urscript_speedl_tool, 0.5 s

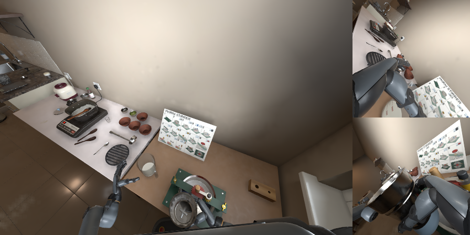R 37 691 71, -97 26 -5, -5 3 100, 89, tips 15 -10 122, 28 96 125, 6 93 125, -17 92 121. L -265 708 261, 68 4 73, 73 -2 -68, 96, tips 17 26 116, 30 -119 116, 6 -120 117, -19 -119 114. Base. Head -4 46. Camera 894, 0 72 70, 100 0 0

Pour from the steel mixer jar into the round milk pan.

speedl(in_tool([0.000, 0.000, 0.000, 0.00, 0.00, 0.00]), a=5) # right
rq_move(60) # right
set_thumb([0.000, 0.000, 0.000]) # right
set_index([0.000, 0.000, 0.000]) # right
set_middle([0.000, 0.000, 0.000]) # right
set_ring([0.000, 0.000, 0.000]) # right
speedl(in_tool([0.000, 0.000, 0.000, 0.00, 0.00, 0.00]), a=5) # left
rq_move(0) # left
set_thumb([0.000, 0.000, 0.000]) # left
set_index([0.000, 0.000, 0.000]) # left
set_middle([0.000, 0.000, 0.000]) # left
set_ring([0.000, 0.000, 0.000]) # left
set_base([0.000, 0.000, 0.000])
set_head([0.00, 0.00])
